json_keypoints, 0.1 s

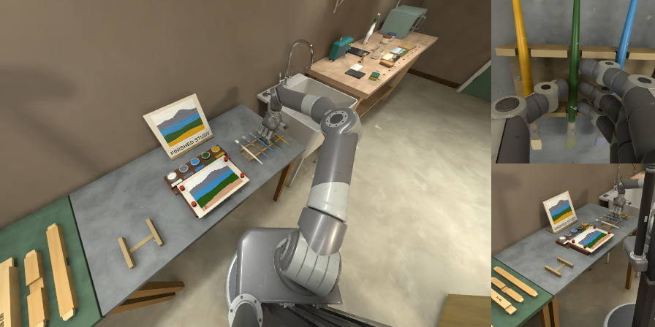R 745 24 42, -5 6 -100, -67 74 8, 12, tips 0 -19 176, 30 16 178, 0 17 178, -30 17 178. Base. Camera 13 158 778, 58 1 -81, 2 -100 0
{"arm": {"points": [750.6, 17.2, 161.4, 755.5, 12.6, 40.6, 734.0, 36.1, 43.0], "thumb": [0.0, -18.5, 176.0], "index": [30.3, 15.5, 178.2], "middle": [0.0, 16.7, 177.6], "ring": [-30.3, 17.3, 177.6]}, "base": [0.0, 0.0, 0.000]}

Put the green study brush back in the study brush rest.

{"arm": {"points": [750.6, 17.0, 161.7, 758.9, 8.7, 40.4, 730.6, 39.6, 43.7], "thumb": [0.0, -24.0, 176.0], "index": [30.3, 23.5, 178.2], "middle": [0.0, 21.6, 177.7], "ring": [-30.3, 22.2, 177.7]}, "base": [0.2, 0.0, 0.000]}
